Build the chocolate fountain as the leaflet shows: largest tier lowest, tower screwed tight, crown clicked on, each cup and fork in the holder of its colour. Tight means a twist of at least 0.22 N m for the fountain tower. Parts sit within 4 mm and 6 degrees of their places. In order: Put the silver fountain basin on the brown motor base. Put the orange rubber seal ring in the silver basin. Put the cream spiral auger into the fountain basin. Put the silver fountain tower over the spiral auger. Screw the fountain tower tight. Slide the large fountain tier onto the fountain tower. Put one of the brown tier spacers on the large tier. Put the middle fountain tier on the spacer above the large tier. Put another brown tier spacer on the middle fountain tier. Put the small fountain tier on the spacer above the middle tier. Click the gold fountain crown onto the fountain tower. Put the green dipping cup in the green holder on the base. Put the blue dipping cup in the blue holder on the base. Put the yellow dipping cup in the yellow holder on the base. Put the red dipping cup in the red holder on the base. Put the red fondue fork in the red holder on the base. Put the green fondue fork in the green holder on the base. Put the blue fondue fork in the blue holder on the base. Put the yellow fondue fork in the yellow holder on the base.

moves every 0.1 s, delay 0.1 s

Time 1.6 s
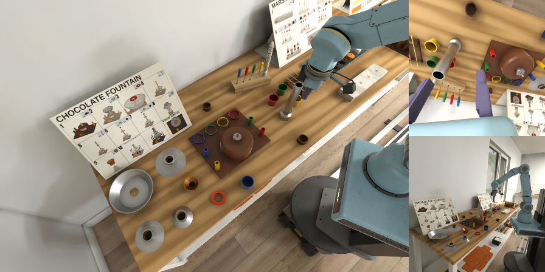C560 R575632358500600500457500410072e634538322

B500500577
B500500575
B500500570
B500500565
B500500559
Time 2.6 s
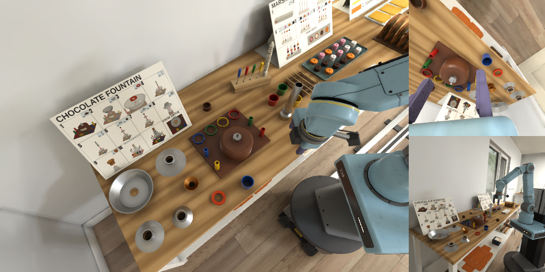C560 R561632312500600500501500400072e630538305

hold
hold
R499501500500500500460 B500500500
R492503499501497500460
R483506498503494500460
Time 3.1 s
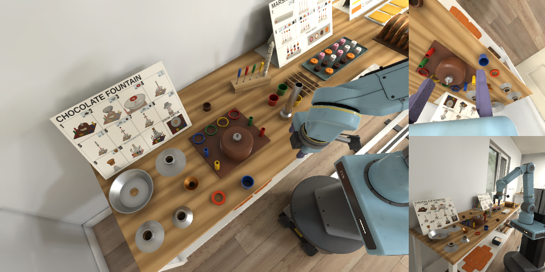C560 R560632310500600500503500400066e630538304

R471512497505489501462
R463517497506486501500
R458520496506485502500
R457521496507484503500
R458521496507484503500
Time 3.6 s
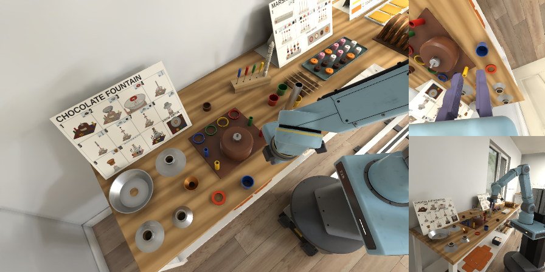C560 R542640309497599510526510404022e613543303

R457521496507484503500
R457521496506484504500
R456521495506483504500
R456521496506483505500
R456521496506484506500
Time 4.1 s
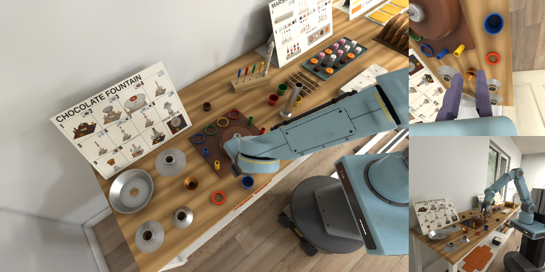C560 R519652308488597520553523418022e594554300

R456521495506484506500
R456521495505484506500
R456520495504484506500
R456520495504484506500
R455520495504484507500
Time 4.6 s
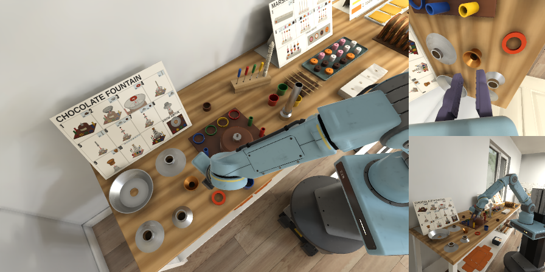C560 R495663306472593523572536441022e578568298

R455520495504484507500
R456519495503484507500
R455519495503483508500
R455519495503484508500
R454519494502484508500
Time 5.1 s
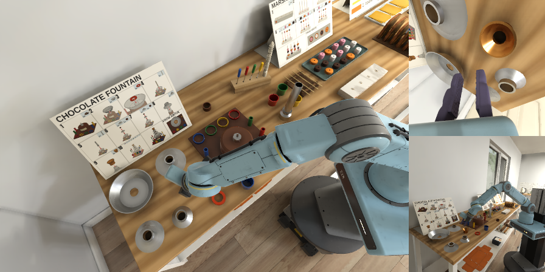C560 R471674304455587519581549468022e565585299

R454517494501484508500
R457514496501485508500
R466511496500488507500
R476508498500491505500
R488502499
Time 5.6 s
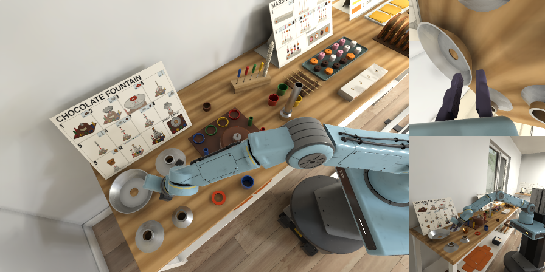C560 R450682301442581507580559490022e555608306

hold
hold
hold
R495505501500500501500
R490510502
R486515502
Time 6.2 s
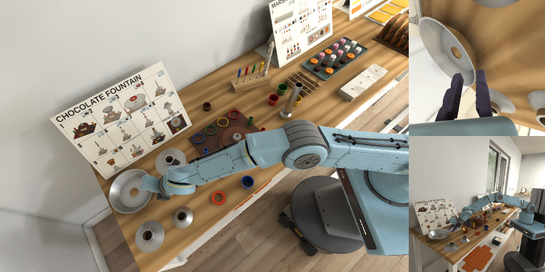C560 R447683301440580506579560492022e553613307

R486514502501500500500
R489511501
R493506500500500501500
hold
hold
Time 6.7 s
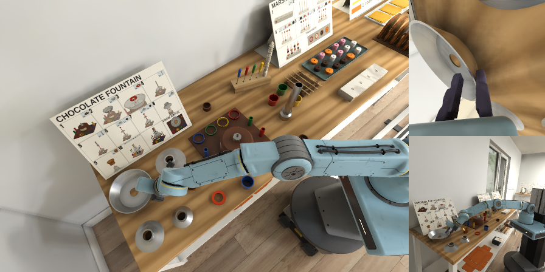C560 R441689302440579507579561493022e550628305

hold
R500500501500500500478
hold
hold
hold
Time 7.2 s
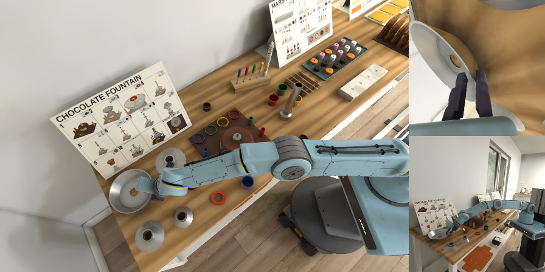C560 R441689302439579506579561493010e550628305

hold
hold
R500499500
R500493500
R501486500500501500500
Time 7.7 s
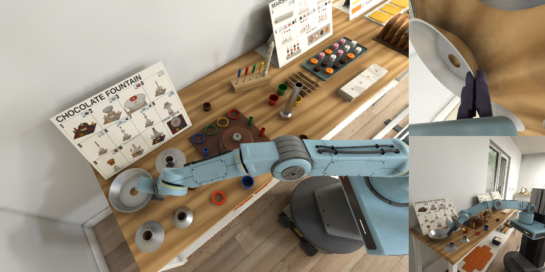C560 R441689302440579506579561493002e550628305

R509478503500504500500
R519476506500507500500
R528477510500511501500
R535483512500514500500
R539484514501516500500
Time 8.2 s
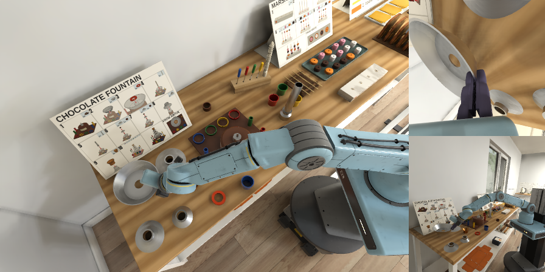C560 R450679305441579514577561482002e554608305

R541481516501517500500
R542479516500518500500
R543479516500518499500
R544480516501518499500
R543480515501518500500
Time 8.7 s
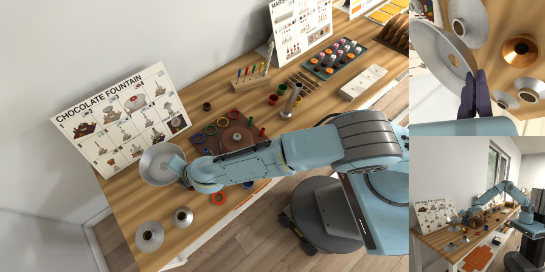C560 R473668313449579532567561458002e566584293

R543481515500518500500
R545480516500518500500
R545482516501518499500
R545484516501518499500
R545487516501518499500
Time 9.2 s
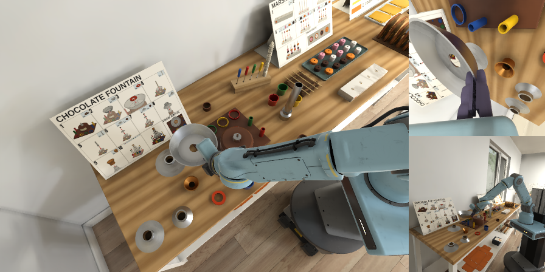C560 R498658321462579548549561437002e580569283

R546489516501518500500
R547495515501518500500
R546502515501518499500
R538506513501515499500
R528508509501511499500
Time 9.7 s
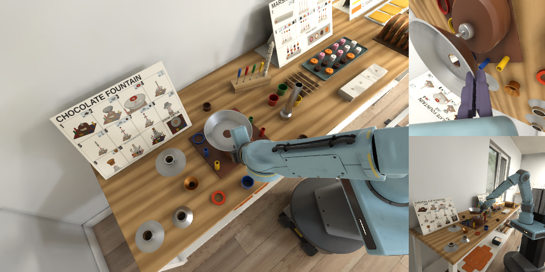C560 R523655329480579557526561425002e590561278

R515506505500506499500
R505503502500503500500
hold
R500500499501500500500
hold
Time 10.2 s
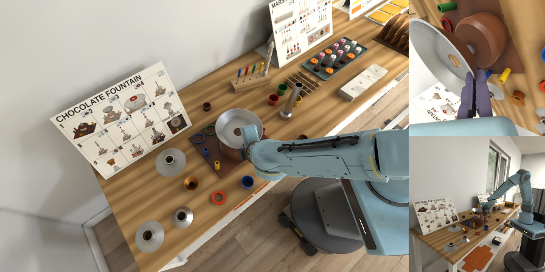C560 R529657331485580559519560423002e591561277

R500502500
R499506501499500498500
R499512501
R500517501
R500518499
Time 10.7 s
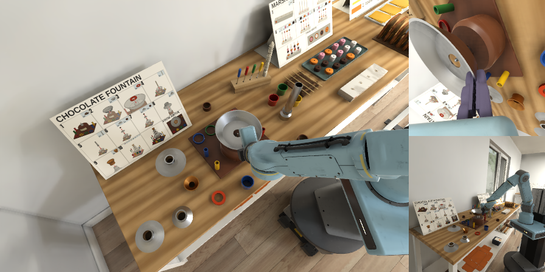C560 R529661331487581558521559422002e589562278

R500514500
R500512500
R500510500
R500509500
R500508500
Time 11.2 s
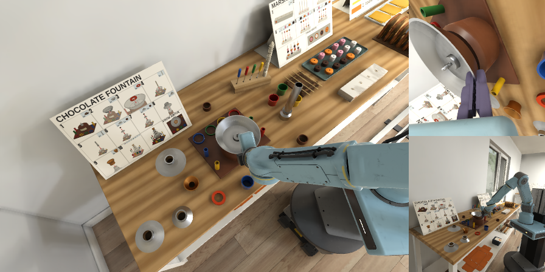C560 R529668331487581558521559422002e584567275

R500505500
hold
hold
R500501500500500500514
R500501500500500500509
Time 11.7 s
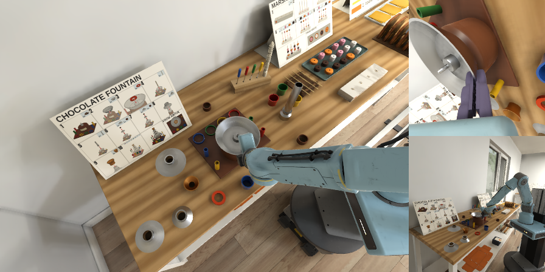C560 R529670331487580558521560422002e583568275

R500501500
hold
hold
R501498497
R502494494
R503488488499500499500
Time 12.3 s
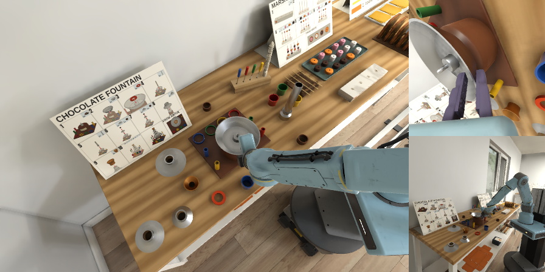C560 R529670330487580558521560422015e583568274

R502484483498499499500
R495488476494498499500
R488497470491497497540
R482508468487497496540
R480515465485496495540
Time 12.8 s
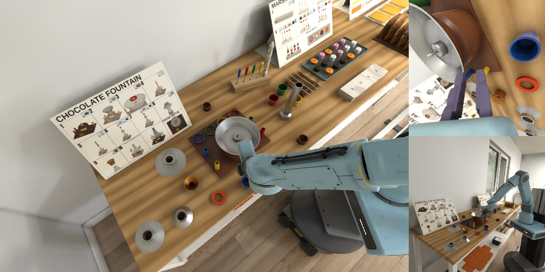C560 R526665318487586549525551417022e588563277

R479518465484496495538
R479521466484496495500
R480523467484496494500
R481525468485496494500
R482528470485496494500
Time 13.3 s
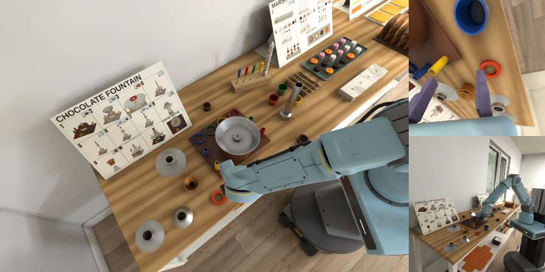C560 R514676300494597521535522409065e578569288

R485528474485496495500
R489523482488497496500
R494516488492498497500
R497509494
hold
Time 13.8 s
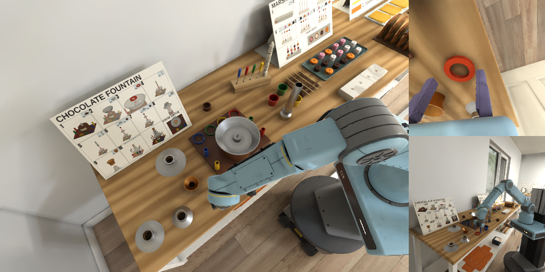C560 R508688289500600501541501409065e567581297

hold
R500505502
R499509502
R499511502
R499510502499500500500
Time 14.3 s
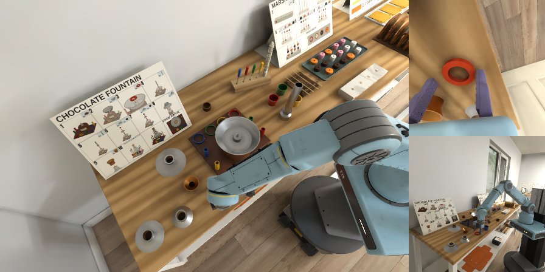C560 R507691290500600501541501409065e566583297

R499507502
R499505502
hold
hold
hold
R500501500500500500460
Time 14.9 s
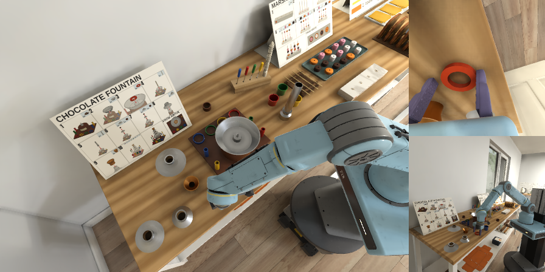C560 R507693291500600500541500409065e565585298

R500501500500500499460
R500501500500500499460
R500501500499500500460
R500500500499500500490
R500494500500500500490
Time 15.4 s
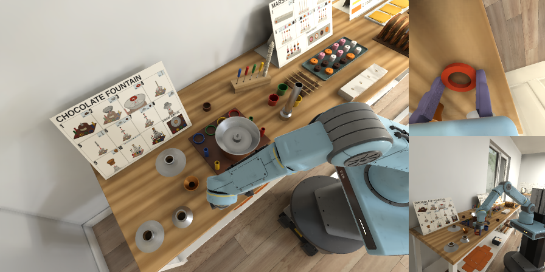C560 R507693291500600501541500409051e565585298

R501485501500500500490
R502472505
R504463512
R508459522
R511462530
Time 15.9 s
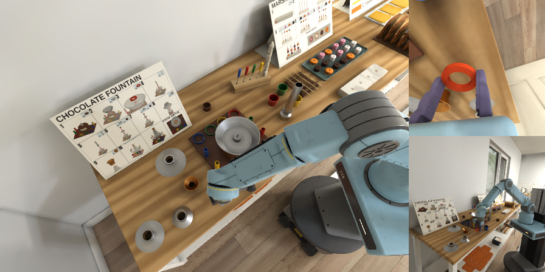C560 R508683293500600500541500409051e569578300

R512466535
R513469539
R515472542
R515476542
R516479545
